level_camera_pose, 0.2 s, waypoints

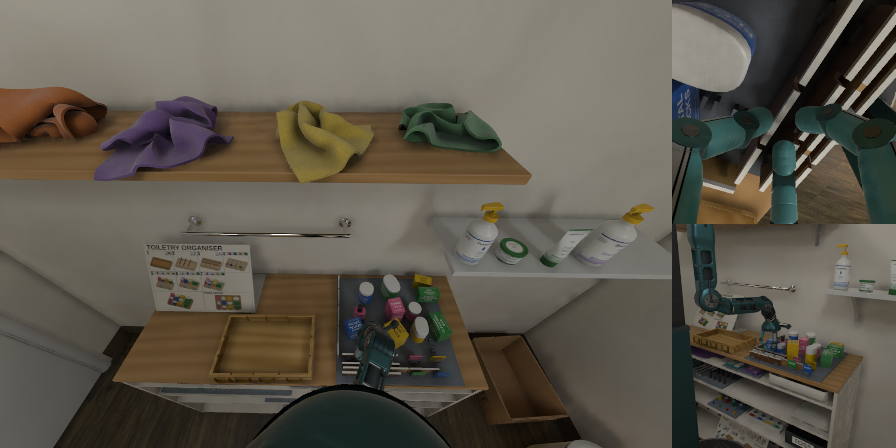R 113 876 263, 0 100 -6, -2 -6 -100, 20, tips 0 -18 152, 16 9 153, -16 9 152. Base. Head 8 44. Camera 943, 0 69 72, 100 0 0
R528719316500600494498494400020t500500500i500500500m500500500 B500500500 E500500

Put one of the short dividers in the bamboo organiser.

R528723316500600494498494400021i501500499
